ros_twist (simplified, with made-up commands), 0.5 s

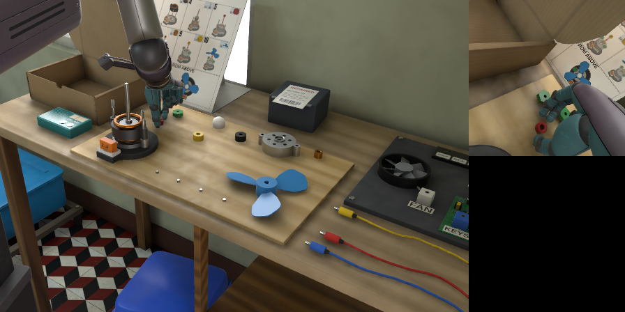R 589 -29 26, 2 0 -100, 99 11 2, 27, tips 15 26 124, 24 68 125, 7 67 125, -10 40 66, -21 39 59. Base. Camera -455 -411 583, 84 16 -51, 20 -98 3

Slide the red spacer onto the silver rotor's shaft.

twist: {linear: {x: 0.000, y: 0.000, z: -0.001}, angular: {x: 0.00, y: 0.00, z: 0.00}}
gripper: {position: 0.003}
thumb: {thumb_x: 0.000, thumb_y: 0.010, thumb_z: 0.001}
index: {index_x: 0.000, index_y: -0.013, index_z: 0.000}
middle: {middle_x: 0.000, middle_y: -0.014, middle_z: 0.000}
ring: {ring_x: 0.000, ring_y: 0.000, ring_z: 0.000}
little: {little_x: 0.000, little_y: 0.000, little_z: 0.000}
cmd_vel: {linear: {x: 0.000, y: 0.000}, angular: {z: 0.000}}
